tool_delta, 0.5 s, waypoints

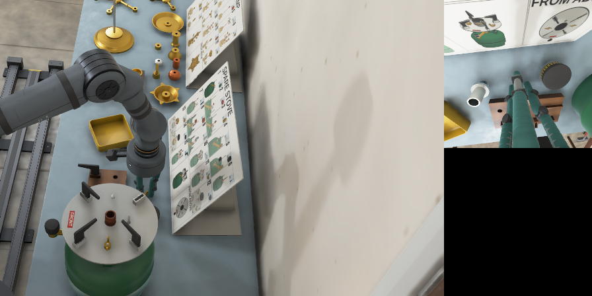R -21 1371 976, 0 100 1, 66 0 -75, 27. Camera 1391, 11 76 65, 99 -15 0

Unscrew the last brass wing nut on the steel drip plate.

R485511356500500560500
